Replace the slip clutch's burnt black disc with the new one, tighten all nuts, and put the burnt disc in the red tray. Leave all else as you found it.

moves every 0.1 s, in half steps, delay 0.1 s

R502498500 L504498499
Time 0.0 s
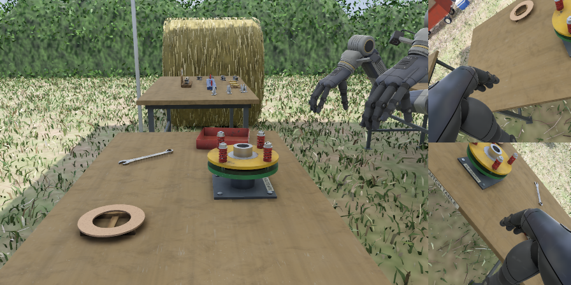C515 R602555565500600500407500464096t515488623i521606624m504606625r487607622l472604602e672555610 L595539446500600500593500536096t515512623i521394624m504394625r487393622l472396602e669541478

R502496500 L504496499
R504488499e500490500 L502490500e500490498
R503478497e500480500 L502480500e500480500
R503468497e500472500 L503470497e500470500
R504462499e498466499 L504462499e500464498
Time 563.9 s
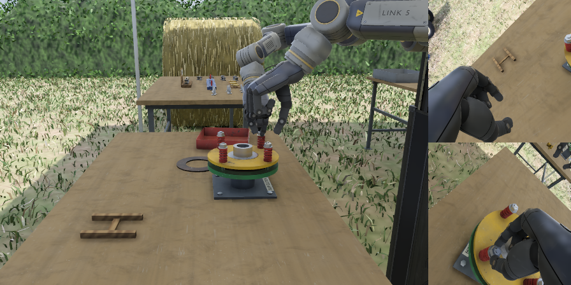C515 R536562515501600501502501400004t513533624i516560625m506544570r490540562l479540556e559497611 L528540434500600500599500487017t515476624i515430625m506457574r490460566l479461560e611490376

R500502502500566500500t506514496i501488496m500500497r500501498l500501498e508470508 Le498500499
R502502501500562500500t508515496i501487496m500500497r500501498l500501498e512528507
R502502501500564500500t510516495i501486495m500500497r500501498l500501498e523594509
R501502504500576500500t513517495i502485495m500500497r500501498e518616491
R499500504502584501500
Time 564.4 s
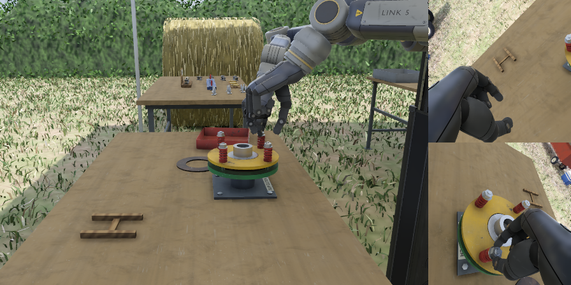C515 R536562515501600500443500418004t508533624i516560625m507544565r490542558l478541553e563500614 L527540434500600500599500487017t515476624i515430625m506457574r490460566l479461560e611490376

R502498501500562502500t513517494m500501498r499501498l500500499
R507500496500526500500
hold
Rt506515495i501486494r500501499l500500499
hold
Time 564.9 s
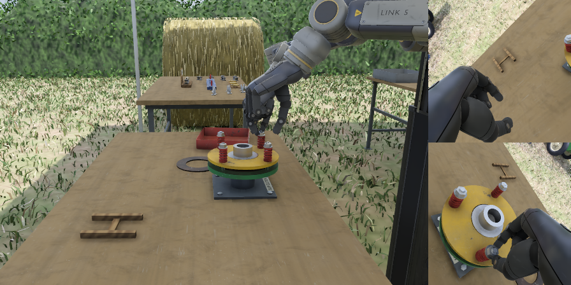C515 R535562516500600500418500443002t510535623i517558625m507545563r490543556l478542551e563513610 L527540434500600500599500487017t515476624i515430625m506457574r490460566l479461560e611490376

Rt507511497i502490496m500500502r500500501l501500501
Rt507501500i500500499m500498504r500500504l500499502
Rt506493501i499508501m500499509r500497507l501498505
Rt507492501i499509501m500499505r500498505l501498507
Rt506493501i499508501
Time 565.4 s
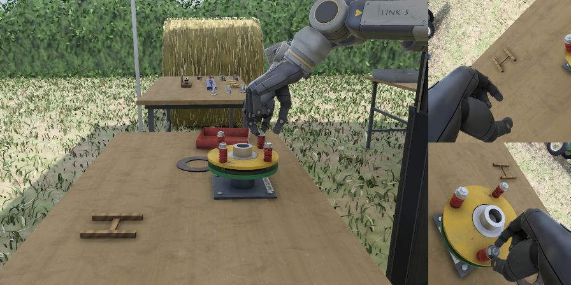C515 R535562515500600499418500443008t512530624i516563625m507543570r490541561l478540555e563514610 L528540434500600500599500487017t515476624i515430625m506457574r490460566l479461560e611490376

Rt502497500i500503500m500500502r500500502
Rt500499500r500500502
Rr500500502l500500501
R502500501500494500500m499500502r500500502
R502500501500486500500
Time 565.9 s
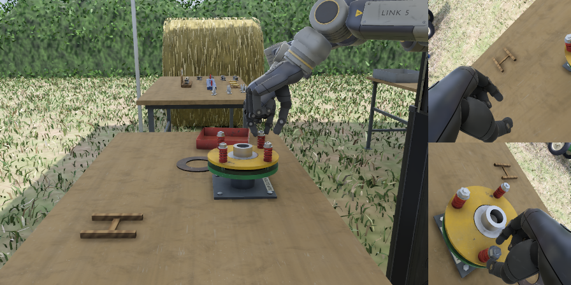C515 R535563515501600500418501442015t515526624i515568625m507543572r490541565l479539559e563514609 L527540434500600500599500487017t515476624i515430625m506457574r490460566l479461560e611490376

R503500503500464500500
R504500501500438500500e506436525
R502500501500428500500e495412520
R500498502500428500500
R499498502498432499500
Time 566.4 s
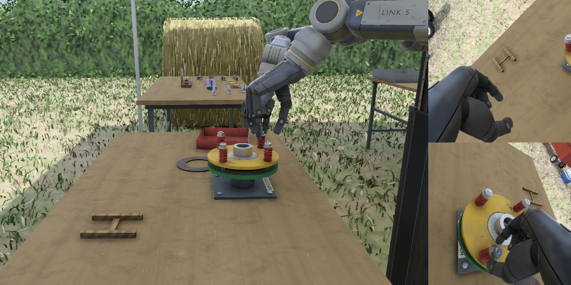C515 R536563515501600501455501411015t515526624i516568625m506543574r490541566l478539560e563501614 L528540434500600500599500487017t515476624i515430625m506457574r490460566l479461560e611490376

R498498500498434499500
R500498500498426500500e491560482
R504498499498414500500e481580465
R504500501498406500500
R502500501500400500500
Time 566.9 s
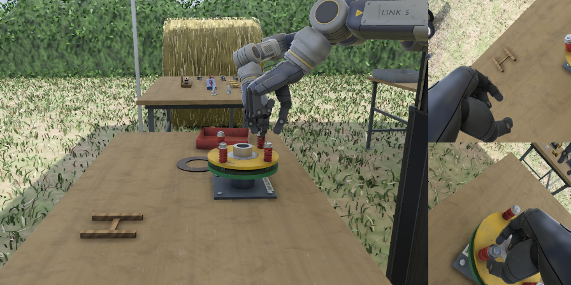C515 R535563515501600500525500403015t515526624i516568625m506543574r490541566l478539560e560505610 L528540434500600500599500487017t515476624i515430625m506457574r490460566l479461560e611490376

R502500500500394500500e435496421
R504500499500392500500
R502498500500414500500
R502498501500456500500
Re491490488
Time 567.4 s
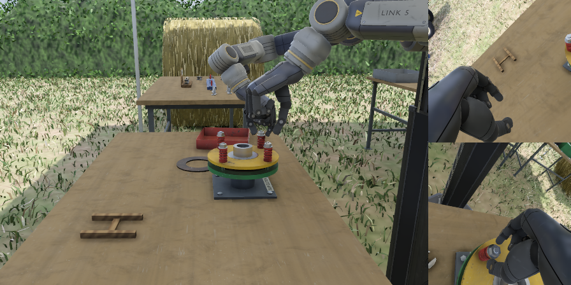C515 R535562515501600500591499458015t515526624i516568625m506543574r490541566l478539560e545507590 L527540434500600500599500487017t515476624i515430625m506457574r490460566l479461560e611490376

hold
hold
Rt500504500i500496500
R500498502
R500498502500508502500t500504500i500496500
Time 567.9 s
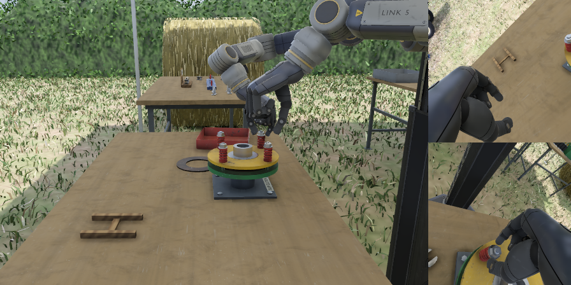C515 R536563515501600500591499459012t515528624i516566625m506543574r490541566l478539560e544505589 L528540434500600500599500487017t515476624i515430625m506457574r490460566l479461560e611490376

R502498501500520502500t500504500i500496500
R502500501500554500500i500495500
R503500503500588500500t499503500i499499500e549510573
R503500503500604500500t500502499i500497499
R501500504500606500500t502507498i501492497m500500498r500500498l500500498e561498574
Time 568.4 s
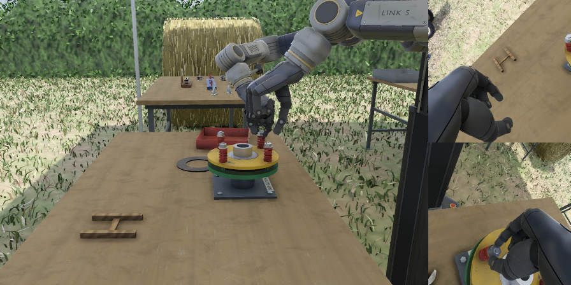C515 R535562515501600501560500420007t514531624i515563626m506543574r490541566l478539560e551507599 L528540434500600500599500487017t515476624i515430625m506457574r490460566l479461560e611490376

R502500501500598500500t503508498i502490497m500500497r500500497
R500500502500590502500t502507498i501493498m500500497r500500497l501500497e540474546
R500502502500584502500t501507498i501492498m500500497r500500497
R502502501500578502500t502508498i501492498m500500497l501501498e528514520
R502502501500576500500t504510497i501491497m500500497r500501498l500501498e536580504
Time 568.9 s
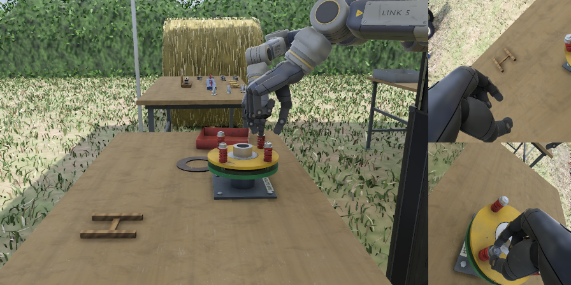C515 R536563515501600501477501403004t513533624i516561625m506544570r490540562l479539556e563502613 L528540434500600500599500487017t515476624i515430625m506457574r490460566l479461560e611490376

R502502501500584500500t506511497i501490497m500500497r500501498l500500498e540630480
R500500502500594502500t509513497i501489497r500501498l500500498e528632454
R497498505500578502500t511514496i501488496m500501498r500501498l500501498
R495500505502540501500
Rt503515495i501487495m500501498r500501498l500501498
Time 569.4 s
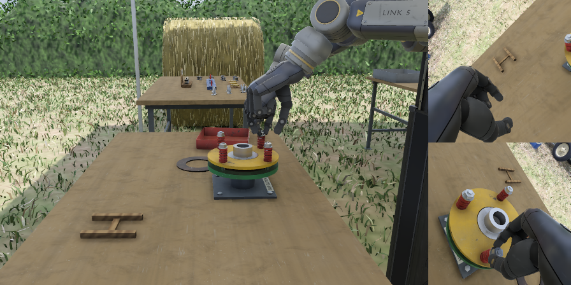C515 R536562514501600499419500441003t516534624i517559625m506544566r490542559l478541553e571528607 L528540434500600500599500487017t515476624i515430625m506457574r490460566l479461560e611490376

hold
R496500509
Rt501508498i500493498
Rt500499500i500499500m500500501r500500501l500500501
Rt500499500i500501500
Rt500498500i500502500
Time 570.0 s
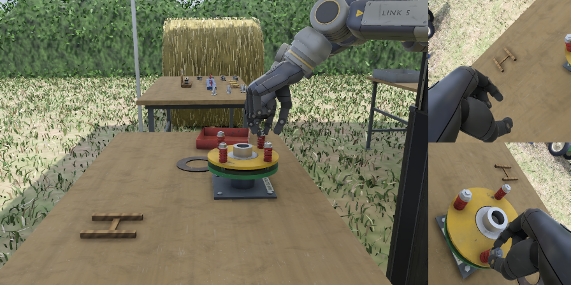C515 R536562514500600500418500442005t516532624i517560625m506545564r490543557l478541552e570529606 L528540434500600500599500487017t515476624i515430625m506457574r490460566l479461560e611490376

R501502504500500500500t499497500i500503500
R502500501t500497500i500503500
hold
Rt500499500i500502500m500499503r500500502l501499502
Rt499499500i499502500m500498504l501498503
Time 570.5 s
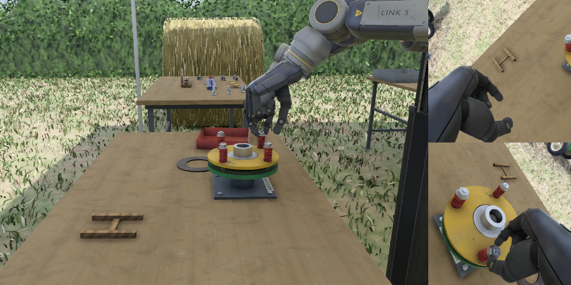C515 R535562515500600500418500443012t516528624i517564625m506545565r490543558l478541553e570529606 L528540434500600500599500487017t515476624i515430625m506457574r490460566l479461560e611490376

Ri499502500m500500503r500497504l500499502
R502500501500496500500t499499500i499502500m500500502r500498504l500500502
R502500501500490500500i499501500m500500502r500499504l500500502
R502500501500468500500m500500502r500500502
R502502501502436500500m500500502r500500502l500500502
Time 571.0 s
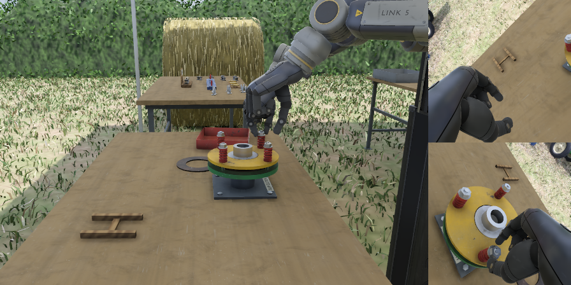C515 R535563515500600500420500440013t515527624i516567625m506544570r490540564l478540556e570529607 L528540434500600500599500487017t515476624i515430625m506457574r490460566l479461560e611490376

R502500501501418498500m500500502
R500498502498414499500m500500502
R500498502496412499500m500500502r500500501l501500501e476456502
R500498500498410500500m500500502
R500498500498408500500l500499501
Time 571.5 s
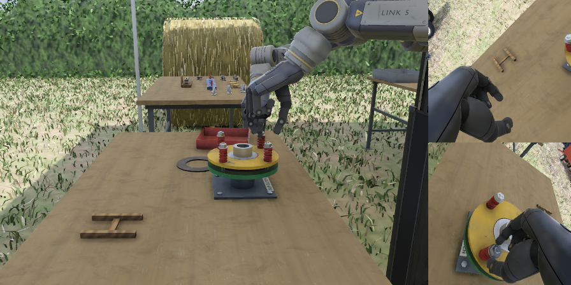C515 R536563516501600501481501402013t515527624i515567625m506543573r490540566l478540559e567515613 L528540434500600500599500487017t515476624i515430625m506457574r490460566l479461560e611490376

R502498500498404500500l500499501
R504498499500398500500e437492437
R504498499500396500500e431480426
R502500500500396500500
R502498500498424499500
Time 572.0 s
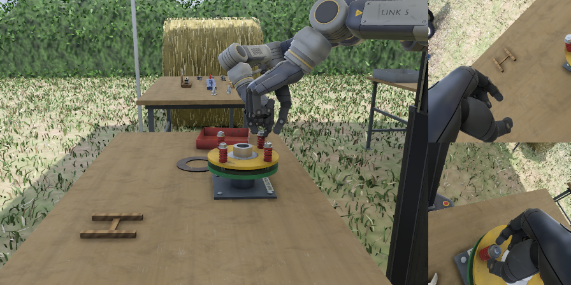C515 R535563515500600501567500426013t515527624i515567625m506543574r490540566l479539560e552512598 L527540434500600500599500487017t515476624i515430625m506457574r490460566l479461560e611490376

R502498501500466498500e481488472
hold
hold
Rt500501500
R502500501500504502500t500505500i500496500
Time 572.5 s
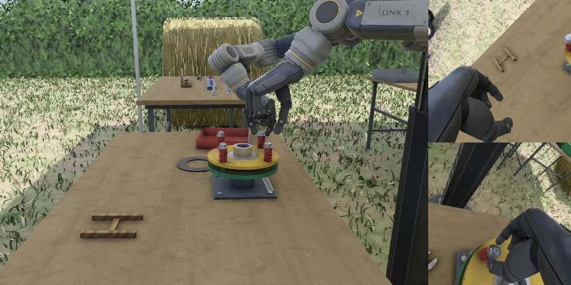C515 R536562515501600500589499454013t515527624i515567625m506543574r490540566l479539560e546510590 L528540434500600500599500487017t515476624i515430625m506457574r490460566l479461560e611490376

R502500501500506502500
R502498501500510500500t500504500i500495500
R502498501500520500500t500504500i500499500
R502500501500552500500t500503499i500496499
R500502502500586500500t501506498i501493498m500500498r500500498l500501498e551516568
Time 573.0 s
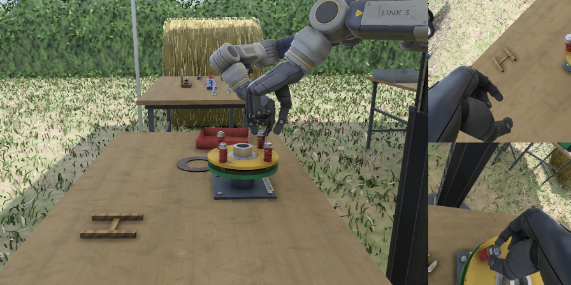C515 R536562515501600501584500446007t515532625i515563626m506543574r490540566l479539560e548511592 L528540434500600500599500487017t515476624i515430625m506457574r490460566l479461560e611490376

R503500503500600502500m500500497r500500497
R503500503500600502500t502507498i501492498m500500497l501500497e562504569
R503500503498596500500t504508498i501491498m500500497r500500497l500500498
R502500501498592500500t504510498m500500497r500500497l500500498
R502502501500590502500t503510497i501490497m500500497l500501498e545528524
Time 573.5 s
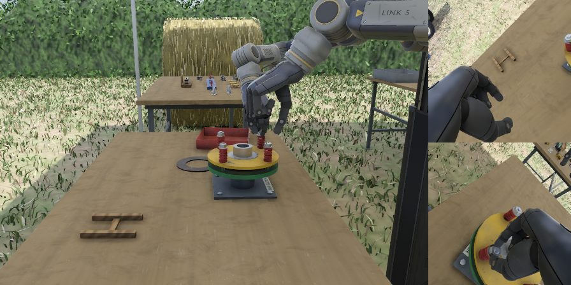C515 R536562515501600500511500401005t514533624i516561625m506543570r490540563l479539557e563513610 L528540434500600500599500487017t515476624i515430625m506457574r490460566l479461560e611490376

R502502501502588500500t503512497i501490497m500500497r500501498l501501498e545570499
R500502502502590500500t505513496i502488496r500501498l500501498
R499502502502594501500t508514496i502487496m500501498r499501498l500501498e513566468
R499500502500584502500t510516495m500501498r499501498
R499500504500550502500t511517495i501486495m500501498r500501498l500500498
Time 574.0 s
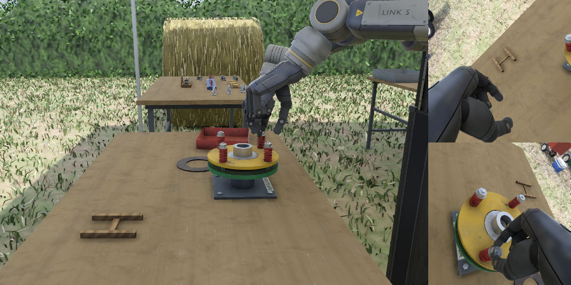C515 R536563515501600500432501426004t509533623i517560625m506544566r490541559l478541553e572527609 L528540434500600500599500487017t515476624i515430625m506457574r490460566l479461560e611490376

hold
Rt511517494m500500498r500501498l500500499
hold
Rt506511497i501492497m500500499
Rt501502500i500498500m500500501r500500501
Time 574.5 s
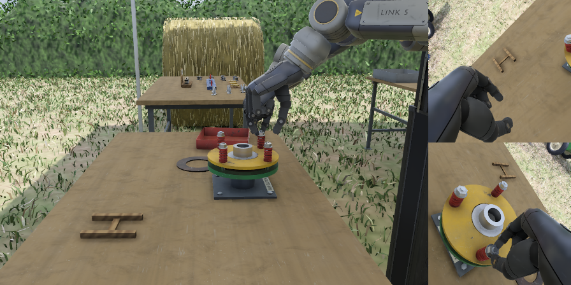C515 R535562516500600500418500443002t512535623i516559625m507545563r490543556l478541552e572532606 L527540434500600500599500487017t515476624i515430625m506457574r490460566l479461560e611490376

Rt500499500i500501500
R505500497t501498500i500502500
Rt501497500i500503500
Rt502495500i500505500m500500501r500499501l500499501
Rt503493500i499507500m500501503r500500503l501498503
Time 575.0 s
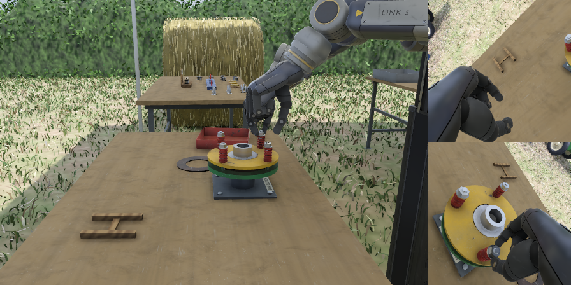C515 R535562515500600500418500443008t511530624i516563625m507545564r490542557l478541552e572532605 L528540434500600500599500487017t515476624i515430625m506457574r490460566l479461560e611490376

Rt503494500m500499507r500498506l501498503
Rl501499505
Rm500500503r500500503
Rt501500500m500500502r500500502
Rm499500502r500500502l500500502
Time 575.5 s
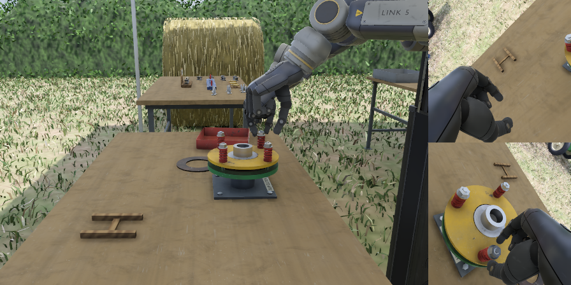C515 R535563515500600500418501443018t514524624i515570625m507544571r490541564l479539557e572532605 L528540434500600500599500487017t515476624i515430625m506457574r490460566l479461560e611490376

R502490501m499499503
R500464508500502500500m500500502r500500501
R495442524500504500500l500500501e484472512
R489440554500510500500e508468533
R481450583500518500500e540474548
